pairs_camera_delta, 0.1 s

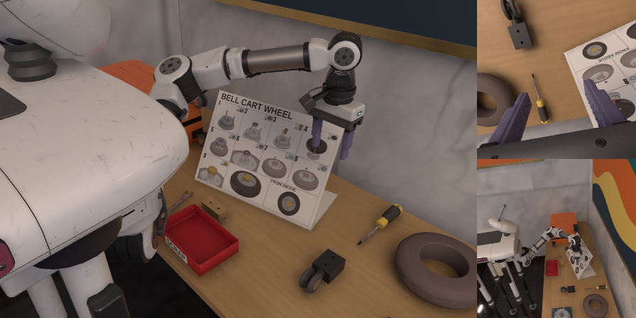R 211 -27 880, 0 84 54, -69 -40 61, 67. Base. Camera 745, 0 -84 -55

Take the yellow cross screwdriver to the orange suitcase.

position x=+54 y=+18 z=+22 rotation rx=-0.2 ry=+1.1 rz=+0.2 grip=-7 | base forward=+0 left=+0 turn_left=+0.0
